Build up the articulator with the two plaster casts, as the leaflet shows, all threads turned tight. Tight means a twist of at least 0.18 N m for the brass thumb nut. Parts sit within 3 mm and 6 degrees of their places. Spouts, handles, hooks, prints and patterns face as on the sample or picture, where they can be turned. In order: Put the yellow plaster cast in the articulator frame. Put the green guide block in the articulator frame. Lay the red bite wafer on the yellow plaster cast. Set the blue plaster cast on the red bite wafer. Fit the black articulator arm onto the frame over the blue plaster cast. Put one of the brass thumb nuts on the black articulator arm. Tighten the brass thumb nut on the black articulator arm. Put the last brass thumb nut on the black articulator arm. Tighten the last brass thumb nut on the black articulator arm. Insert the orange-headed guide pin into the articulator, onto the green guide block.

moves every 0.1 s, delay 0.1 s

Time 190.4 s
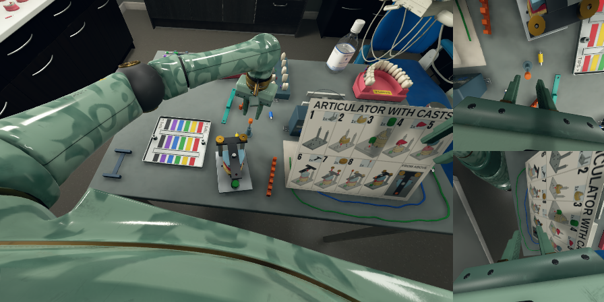C560 R596573293500600500499500600032e636528232 L523619354500600499409500542033e458561321 E515560

hold
L500501500
L500505500
L500508499
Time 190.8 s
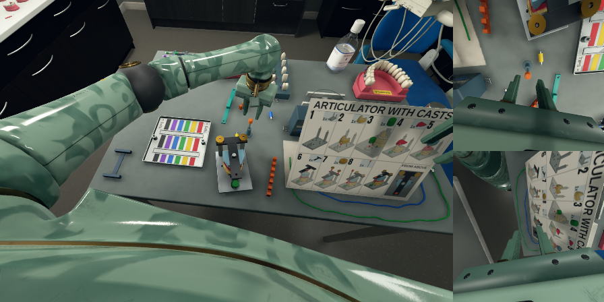C560 R596573293500600500499500600032e636528232 L523619354500600500409500542033e458562321 E515560

L501512499
L501514499
L500513499
L499510500
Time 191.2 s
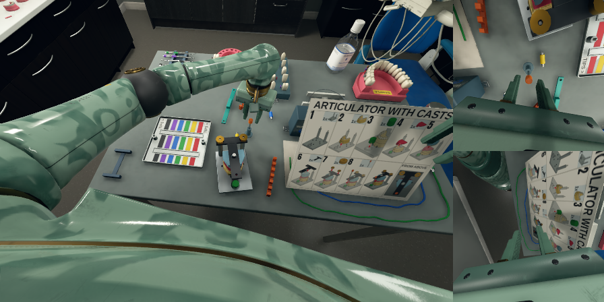C560 R596573293500600500500500600032e636528232 L524625354500600500409500542033e459564320 E515560

L499505500
hold
L500500499
L500500499500500500476
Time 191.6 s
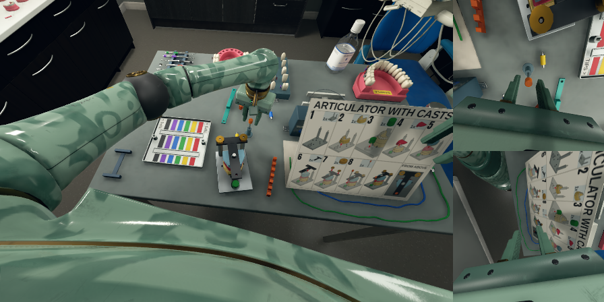C560 R597573293500600500500500600032e636528232 L523627354500600500409500542033e460565319 E515560

hold
hold
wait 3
L500491500
L500482500
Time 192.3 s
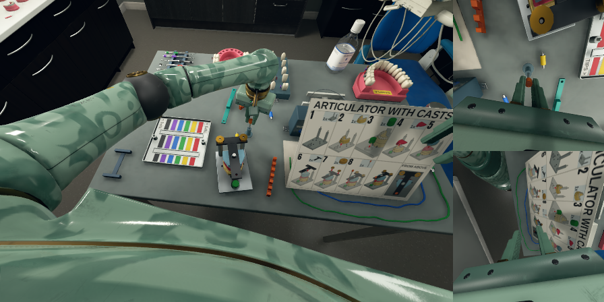C560 R597573293500600500499500600032e636528232 L523627354500600500409500542013e460565319 E515560

L499470500
L499460499
L499454494500500500500
L497452488
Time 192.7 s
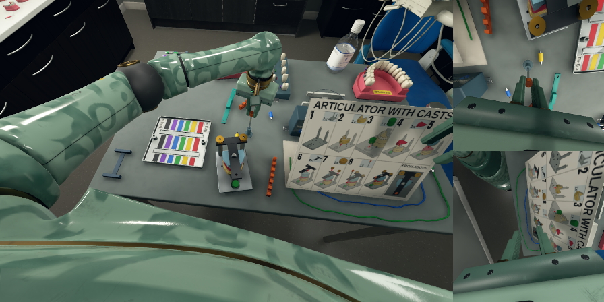C560 R597573293500600500499500600032e636528231 L523615354500600500409500542013e458560322 E515560

L494456479
L492464469
L490475460
L488484454
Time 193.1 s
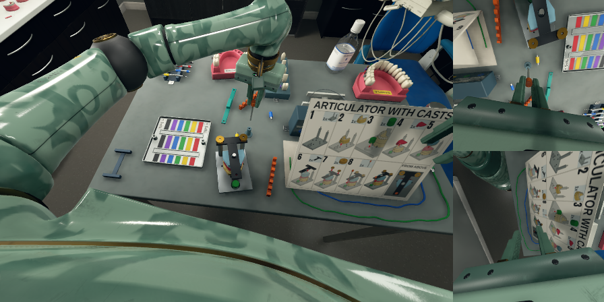C560 R597573293500600500499500600032e636528231 L521597345500600501409500542013e451551326 E515560

L487494451499500500500
L487501450
L487505450
L487507451
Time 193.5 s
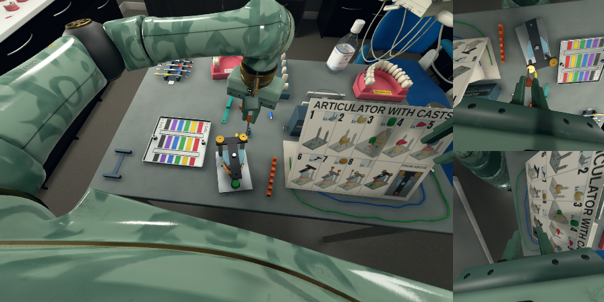C560 R597573293500600500499500600032e636528232 L516593325500600501409500542013e443547327 E515560

L488509454
L489511458e498507499
L492513469e501511498
L496512482
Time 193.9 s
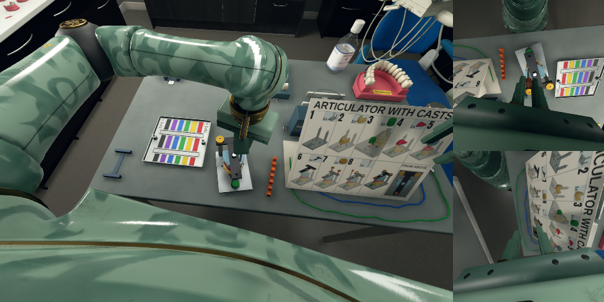C560 R597573293500600500500500600032e636528232 L510597306500600501409500542013e441548327 E515560

L498508492
hold
L500500499
hold
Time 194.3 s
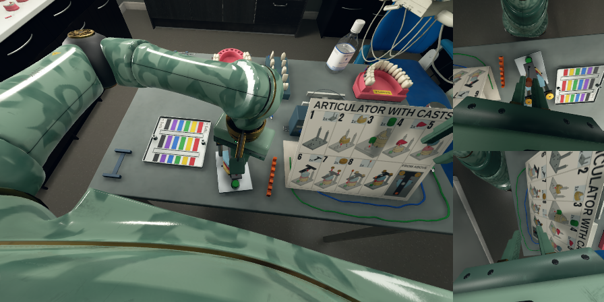C560 R597573293500600500499500600032e636528232 L509601301500600500409500542013e441551326 E515560

hold
L498500499
L497502499
L497503499
L498503499
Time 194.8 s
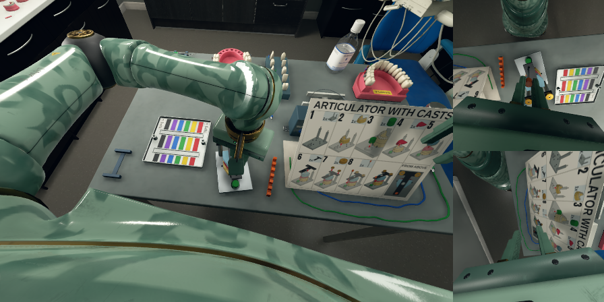C560 R596573293500600500499500600032e636528232 L509601301500600500409500542013e441551326 E515560

L499503499
L500502499
L500502499
hold
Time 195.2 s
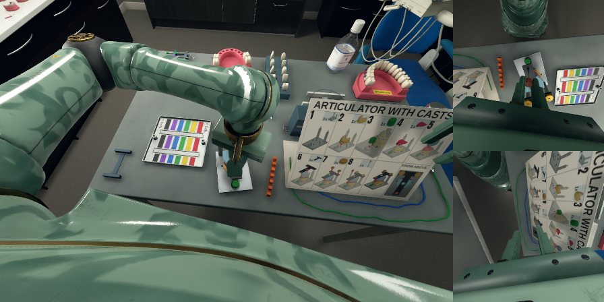C560 R596573293500600500499500600032e636528232 L508602301500600500409500542013e440552326 E515560

L499502499
L500503499
L500504499
L500504500
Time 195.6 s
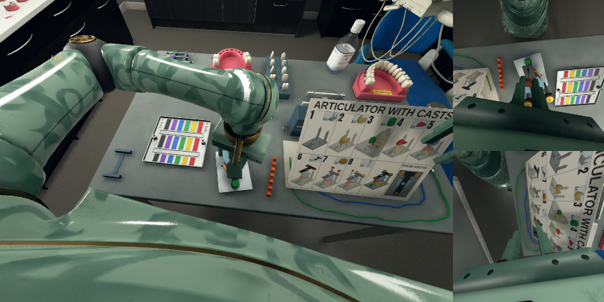C560 R597573293500600500500500600032e636528232 L508604300500600500409500542013e440553326 E515560

L499504500
L499504500
hold
hold
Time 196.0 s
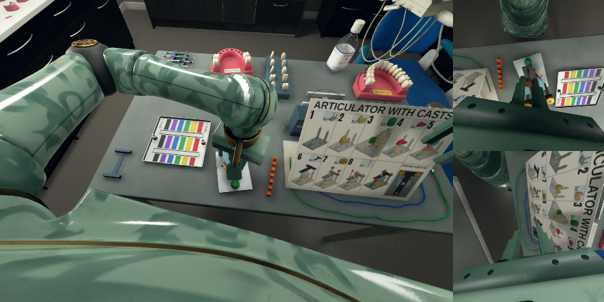C560 R597573293500600500499500600032e636528232 L508605301500600500409500542013e440554325 E515560

hold
L500506499
L500513499
L500518499
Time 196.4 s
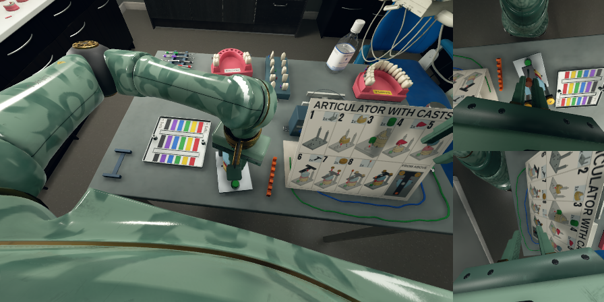C560 R597573293500600500500500600032e636528232 L508607301500600500409500542013e440555325 E515560

L499520500
L499521500
L499520499
L499515499500500500500e497515494
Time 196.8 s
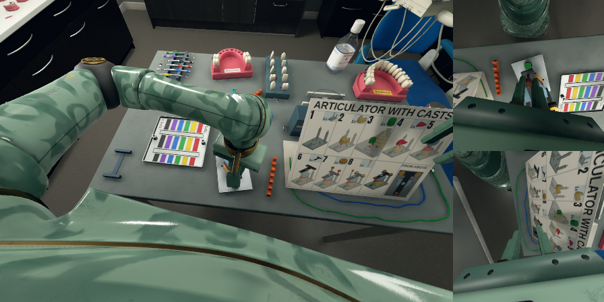C560 R596573293500600500499500600032e636528232 L508615301500600500409500542013e439562323 E515560

L499510500
L499506500
L499504499
hold
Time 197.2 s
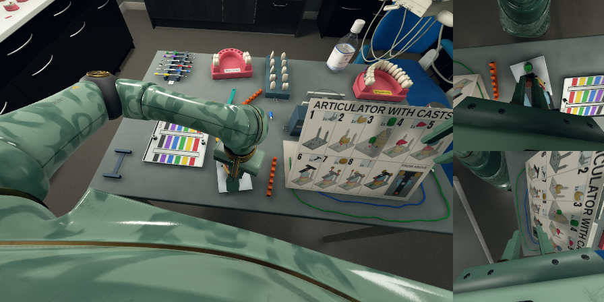C560 R596573293500600500499500600032e636528232 L508620301500600500409500542013e438567321 E515560

hold
L499501500500500500510
L499500500500500500509
hold
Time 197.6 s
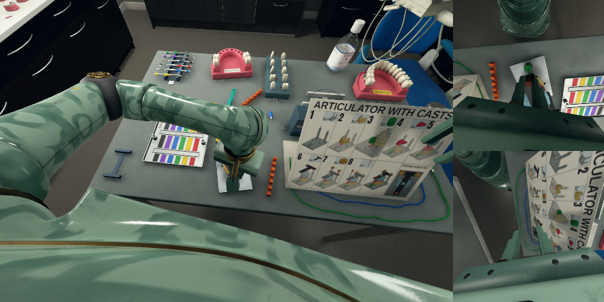C560 R596573293500600500499500600032e636528232 L508621301500600500409500542023e438567321 E515560

hold
hold
hold
L499491500
L496481501
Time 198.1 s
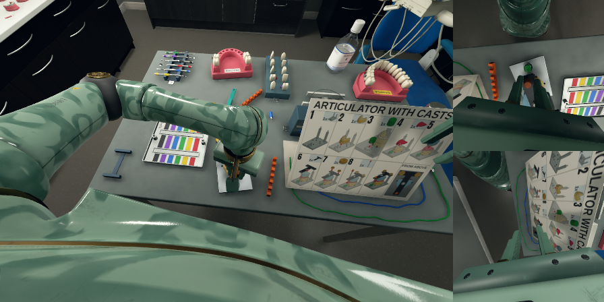C560 R596573293500600500499500600032e636528232 L508621301500600500409500542022e438567321 E515560

L489471505
L480464508500500500538
L473461511
L468461513
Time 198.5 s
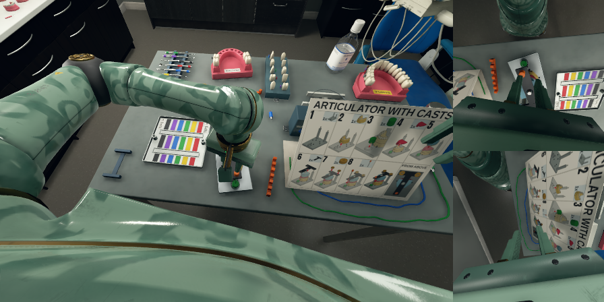C560 R596573293500600500499500600032e636528232 L503609303501600501409500542040e434558324 E515560

L467464514
L468469513e466479494
L474482510e472490493
L482495507
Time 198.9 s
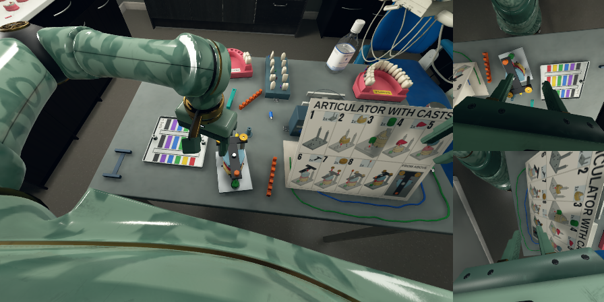C560 R597573293500600500499500600032e636528232 L490594308501600501409501542060e419546323 E515560

L491501504
L497500501
hold
hold
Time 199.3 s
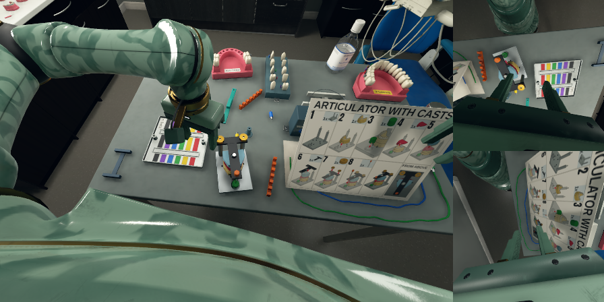C560 R597573293500600500500500600032e636528231 L485593310501600500409500542060e414545322 E515560

hold
hold
hold
hold
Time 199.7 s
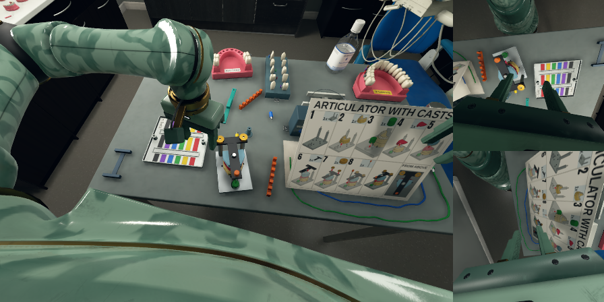C560 R597573293500600500500500600032e636528231 L485593310500600500409500542060e414545322 E515560

hold
hold
hold
hold
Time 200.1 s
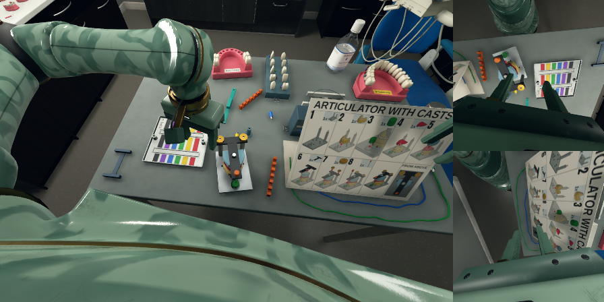C560 R596573293500600500499500600032e636528232 L485593310500600500409500542060e414545322 E515560

done
